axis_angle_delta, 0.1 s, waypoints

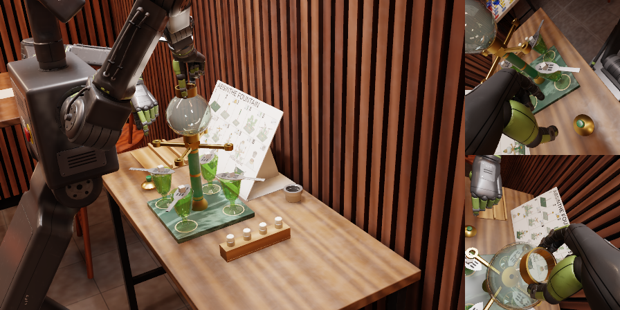R 366 40 394, -1 0 -100, 60 80 0, 51, tips 13 13 124, 24 79 126, 6 78 126, -10 41 57, -22 41 52. L 298 277 215, 0 0 -100, 0 100 0, 30, tips 15 -16 125, 15 -78 126, 7 -44 74, -10 -40 66, -21 -39 60. Base. Camera -186 -1270 858, 42 80 -43, 87 -49 -7

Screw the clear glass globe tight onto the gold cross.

right position: -0.1 0.0 0.0; rotation: 0.00 -0.02 -1.00 25.9; gripper: 3.6; thumb: 0.5 2.2 -0.3; index: -0.1 -1.0 -0.1; middle: 0.0 -1.1 -0.2; ring: 0.0 0.1 -0.1; little: 0.0 0.0 0.0
left position: 0.0 0.1 -0.1; rotation: 0.95 0.31 -0.05 0.2; thumb: 0.0 0.0 0.0; index: 0.0 0.0 0.0; middle: 0.0 0.0 0.0; ring: 0.0 0.0 0.0; little: 0.1 0.0 -0.1
base: 0.0 0.0 0.0
